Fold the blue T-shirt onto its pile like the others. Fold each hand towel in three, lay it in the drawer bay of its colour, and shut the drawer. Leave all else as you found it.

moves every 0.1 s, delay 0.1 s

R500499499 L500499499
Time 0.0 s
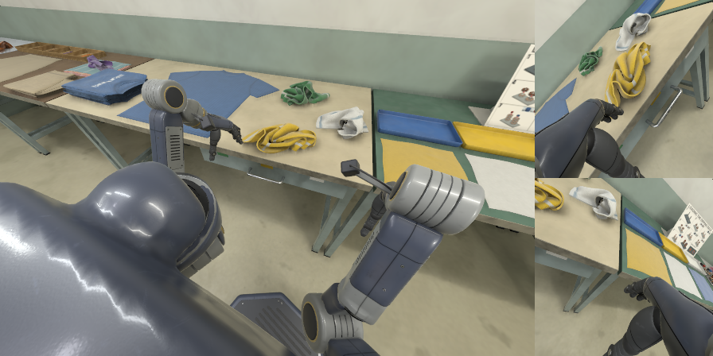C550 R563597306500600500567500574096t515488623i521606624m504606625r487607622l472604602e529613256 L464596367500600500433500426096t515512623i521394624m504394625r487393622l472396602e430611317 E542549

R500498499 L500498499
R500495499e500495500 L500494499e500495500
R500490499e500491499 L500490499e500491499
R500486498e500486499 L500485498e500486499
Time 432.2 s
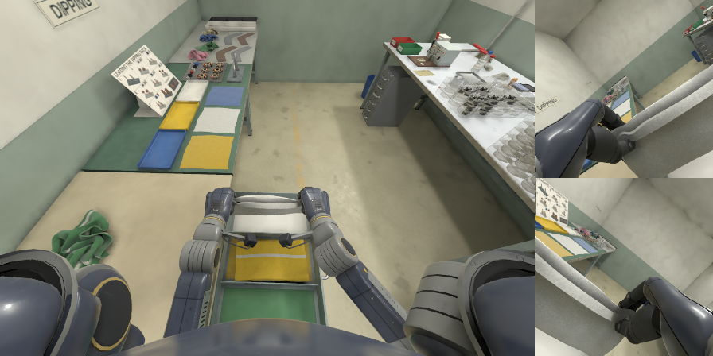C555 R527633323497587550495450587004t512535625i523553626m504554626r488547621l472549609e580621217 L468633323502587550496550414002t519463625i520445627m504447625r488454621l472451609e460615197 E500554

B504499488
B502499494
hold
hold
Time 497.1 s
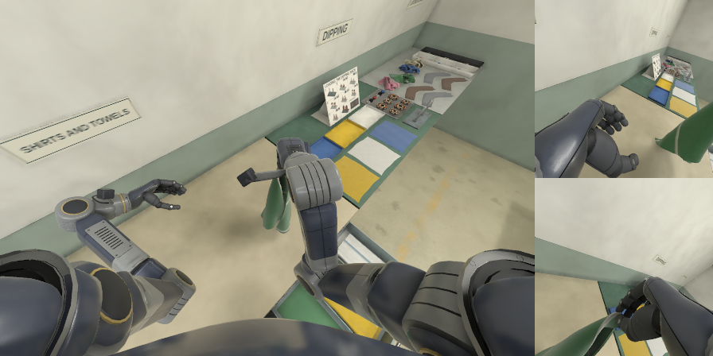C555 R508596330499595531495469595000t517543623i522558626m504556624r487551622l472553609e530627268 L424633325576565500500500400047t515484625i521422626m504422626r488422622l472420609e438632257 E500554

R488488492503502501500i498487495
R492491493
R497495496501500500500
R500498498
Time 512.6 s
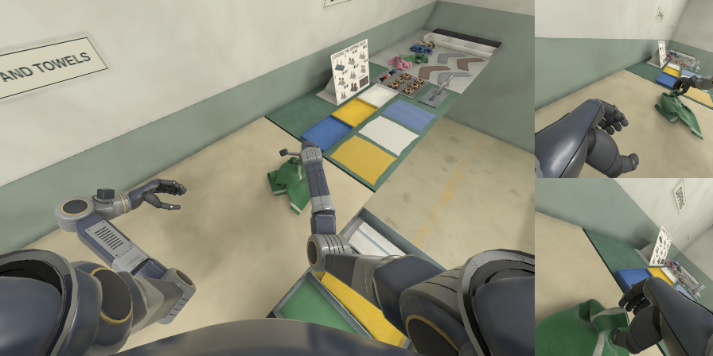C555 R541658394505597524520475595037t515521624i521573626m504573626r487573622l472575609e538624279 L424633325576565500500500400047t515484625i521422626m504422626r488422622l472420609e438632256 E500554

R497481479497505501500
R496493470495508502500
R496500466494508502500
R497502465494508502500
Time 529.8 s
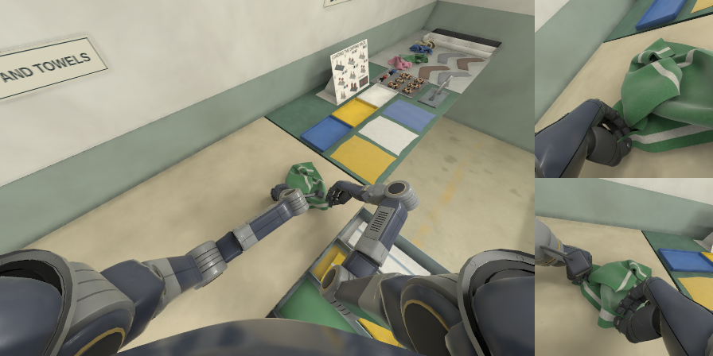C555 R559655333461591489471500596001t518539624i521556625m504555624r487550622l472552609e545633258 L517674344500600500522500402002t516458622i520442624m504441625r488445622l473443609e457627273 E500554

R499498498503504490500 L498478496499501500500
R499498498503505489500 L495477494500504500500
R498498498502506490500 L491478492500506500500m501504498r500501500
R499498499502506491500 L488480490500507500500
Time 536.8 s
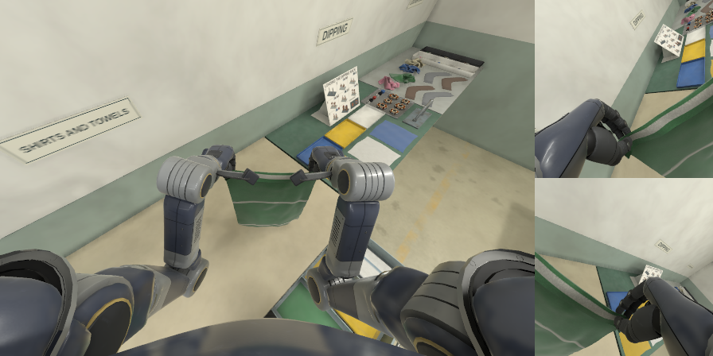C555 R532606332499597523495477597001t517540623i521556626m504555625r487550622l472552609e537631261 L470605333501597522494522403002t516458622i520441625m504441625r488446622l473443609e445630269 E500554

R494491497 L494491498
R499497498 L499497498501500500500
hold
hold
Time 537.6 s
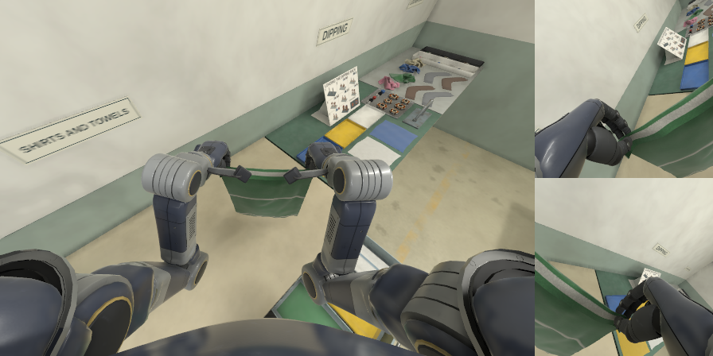C555 R529603332499597524495476597001t517540623i521556626m504556625r487550622l472552609e534629264 L467602333501597524494524403002t516458622i521441625m504441625r488446622l473443609e445629272 E500554

R501500499
hold
hold
R500499499
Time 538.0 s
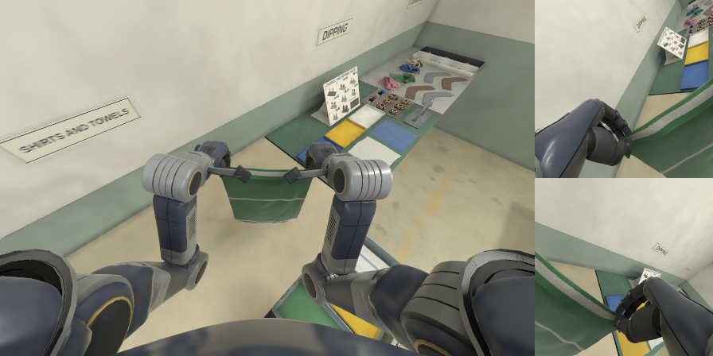C555 R530603332499597524495476597001t517540623i521556626m504556625r487550622l472552609e534629264 L467602332501597524494524403002t516458622i521441625m504441625r488446622l473443609e445629272 E500554

hold
hold
hold
hold
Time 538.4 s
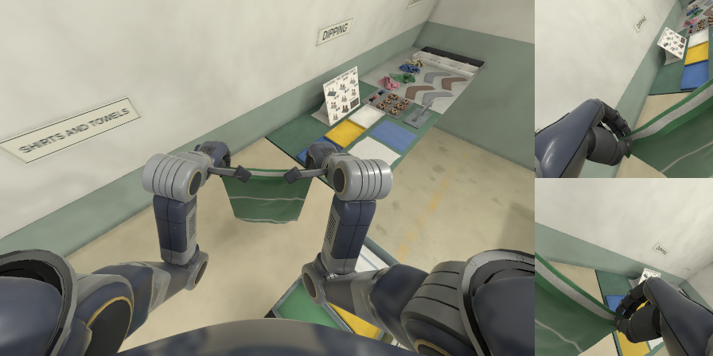C555 R530603332499597524495476597001t517540623i521556626m504556625r487550622l472552609e534629264 L467602332501597524494524403002t516458622i521441625m504441625r488446622l473443609e445629272 E500554

hold
hold
hold
hold
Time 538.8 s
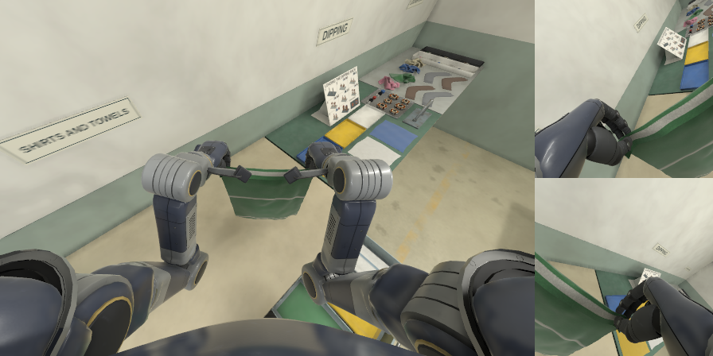C555 R530603332499597524495476597001t517540623i521556626m504556625r487550622l472552609e534629264 L467602332501597524494524403002t516458622i521441625m504441625r488446622l473443609e445629272 E500554

hold
hold
hold
hold
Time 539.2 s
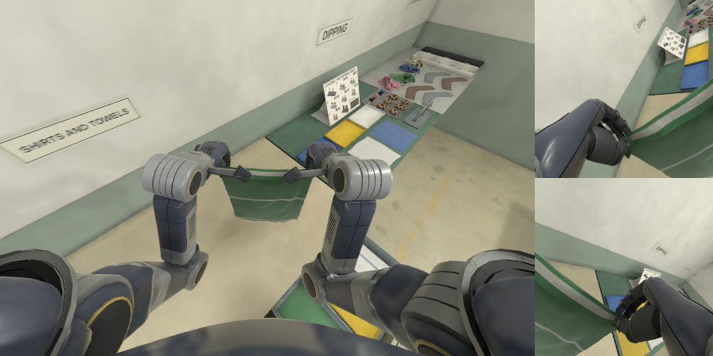C555 R530603332499597524495476597001t517540623i521556626m504556625r487550622l472552609e534629264 L467602332501597524494524403002t516458622i521441625m504441625r488446622l473443609e445629272 E500554

hold
hold
hold
B497500504
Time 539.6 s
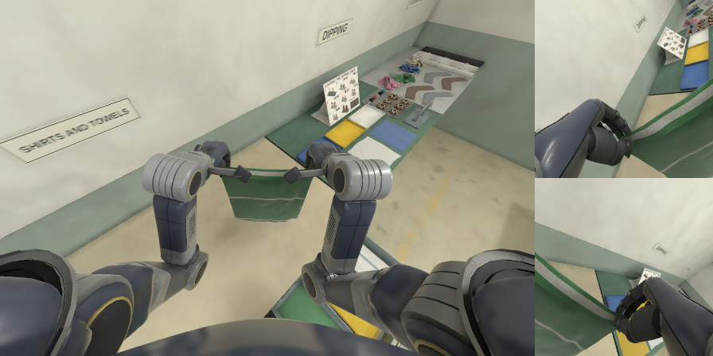C555 R530603332499597524495476597001t517540623i521556626m504556625r487550622l472552609e534629264 L467602332501597524494524403002t516458622i521441625m504441625r488446622l473443609e445629272 E500554

B490501513
B480503525
B471504537
B463504547
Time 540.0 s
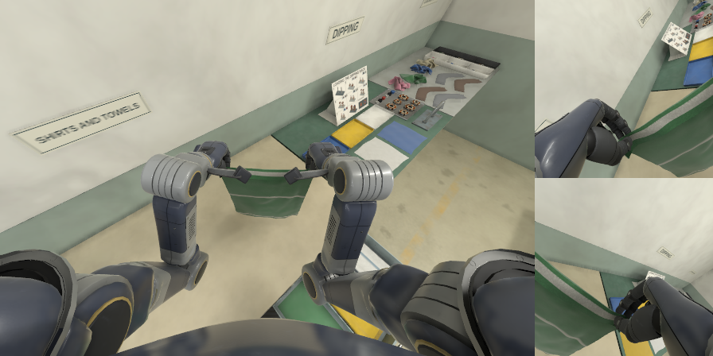C556 R529603331499597524495476597001t517540623i521556626m504555625r487550622l472552609e534629263 L467602331501597524494524403002t516458622i521441625m504441625r488446622l473443609e445629272 E500554

B456504556
B450505563
B445505569
B442504573
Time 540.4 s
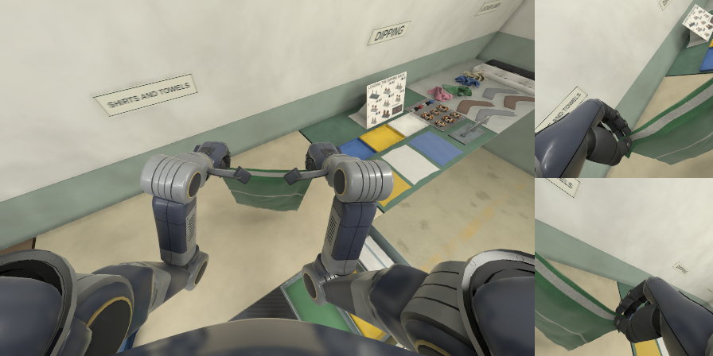C555 R530603331499597524495476597001t518540623i521556626m504555625r487550622l472552609e536629266 L468602332501597524494524403002t516458622i521441625m504441625r488446622l473443609e447629276 E500554

B441504575
B441505576
B442505574
B445504570
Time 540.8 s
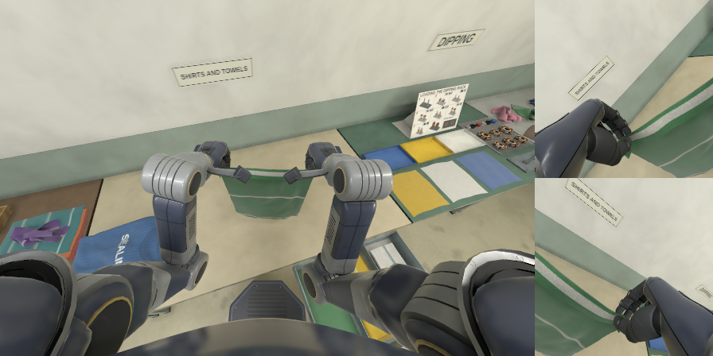C555 R530603332499597524495476597001t518540623i521556626m504555625r487550622l472552609e536629266 L468602332501597524494524403002t515458622i521441625m504441625r488446622l473443609e447629277 E500554

B449504564
B455504557
B462504548
B470503538
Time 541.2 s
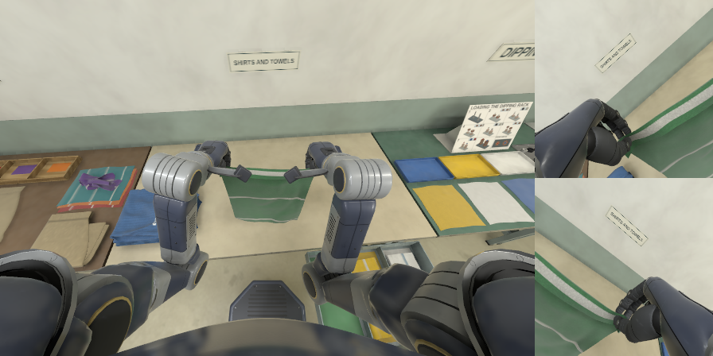C555 R530603333500597524495476597001t519540623i521556626m504555625r487550622l472552609e535629267 L468602333501597524494524403002t515458622i521441625m504441625r488446622l473443609e446629276 E500554

B479503527
B488502516
hold
hold
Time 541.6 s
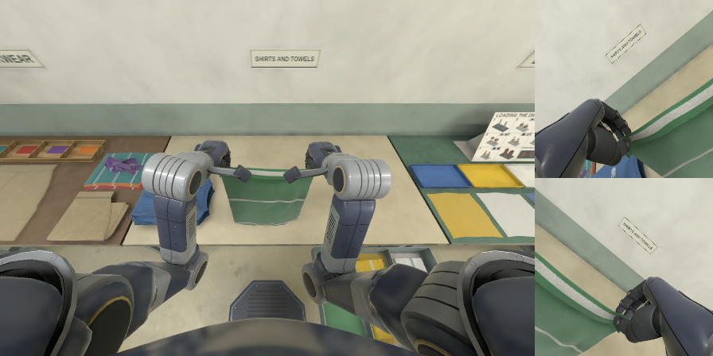C555 R530602333499597525495475597001t519540623i521556626m504555624r487550622l472552609e534629266 L468602333501597524494525403002t515458622i521441625m504441625r488446622l473443609e445629274 E500554

hold
hold
hold
hold
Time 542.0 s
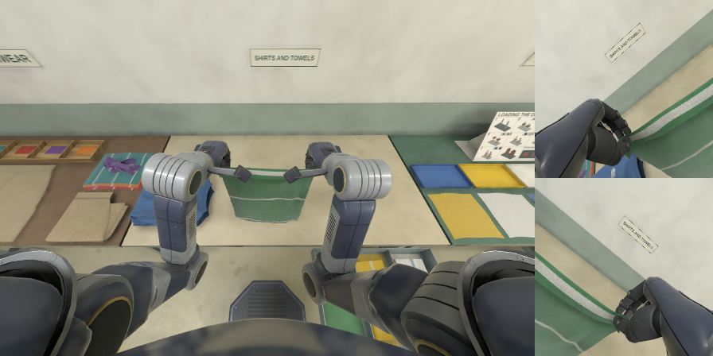C555 R529603332499597524495476597001t519540623i521556626m504555624r487550622l472552609e533629263 L467602332501597524494524403002t515458622i521441625m504441625r488446622l473443609e444629271 E500554

hold
hold
hold
hold
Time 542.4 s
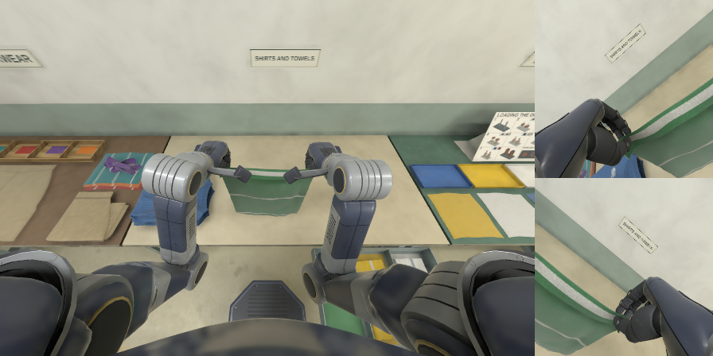C555 R530603332499597524495476597001t519540623i521556626m504555624r487550622l472552609e534629264 L468602333501597524494524403002t515458622i521441625m504441625r488446622l473443609e445629272 E500554

hold
hold
hold
hold
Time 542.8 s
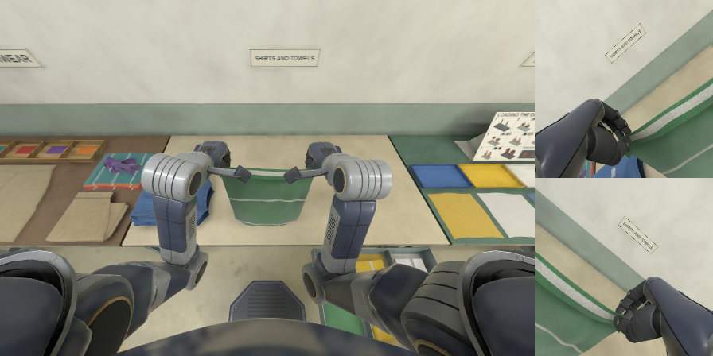C555 R530603332499597524495476597001t519540623i521556626m504555624r487550622l472552609e534629264 L467602332501597524494524403002t515458622i521441625m504440625r488446622l473443609e445629272 E500554

hold
hold
hold
hold
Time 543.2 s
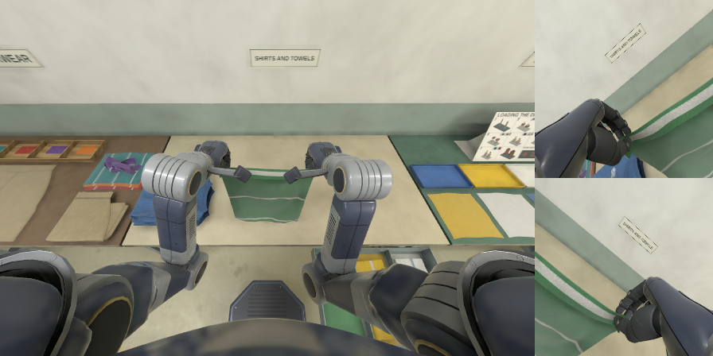C555 R530603332499597524495476597001t519540623i521556626m504555624r487550622l472552609e534629264 L467602333501597524494524403002t515458622i521441625m504440625r488446622l473443609e445629272 E500554

hold
hold
hold
hold
